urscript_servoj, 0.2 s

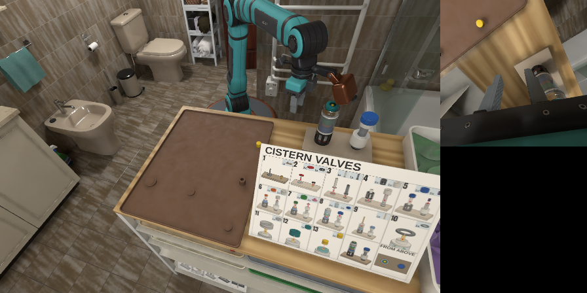R joints -9 6 80 0 94 -33, 704 103 204, 0 1 -100, -67 74 1, 36. Base. Camera 1304 -191 737, -67 2 -74, 15 98 -11
servoj([-0.1569, 0.1006, 1.4002, 0.0061, 1.6389, -0.5734])
rq_move(170)
set_base([0.000, 0.000, 0.0000])

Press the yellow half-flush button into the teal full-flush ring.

servoj([-0.0769, 0.0630, 1.5164, 0.0038, 1.5619, -0.6733])
